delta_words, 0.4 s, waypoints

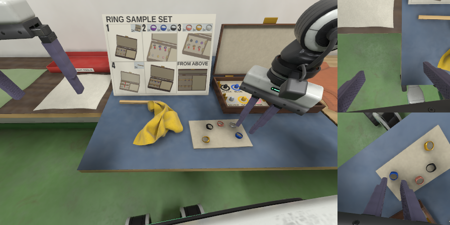R 236 313 223, 1 100 1, -74 0 68, 29. L -292 194 242, 0 100 0, 99 0 15, 128. Base. Head -9 49. Camera 375, 0 75 66, 100 0 0

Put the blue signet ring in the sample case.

R left 2 down 42 near 3 tipnear 1 L right 0 B500500500
